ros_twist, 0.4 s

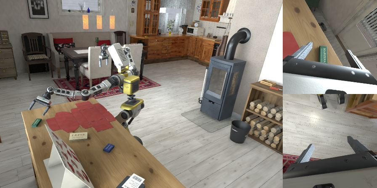R 393 -94 1110, 0 0 -100, 0 100 0, 110. L 272 881 948, -13 80 -59, 89 36 29, 110. Base. Camera -1160 1729 1795, 45 -80 -40, -86 -51 6

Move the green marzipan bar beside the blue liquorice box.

right_twist: {linear: {x: 0.000, y: 0.000, z: 0.000}, angular: {x: 0.00, y: 0.00, z: 0.00}}
right_gripper: {position: 0.110}
left_twist: {linear: {x: 0.040, y: 0.001, z: -0.049}, angular: {x: 0.09, y: 0.64, z: -0.32}}
left_gripper: {position: 0.110}
cmd_vel: {linear: {x: 0.000, y: 0.000}, angular: {z: 0.000}}
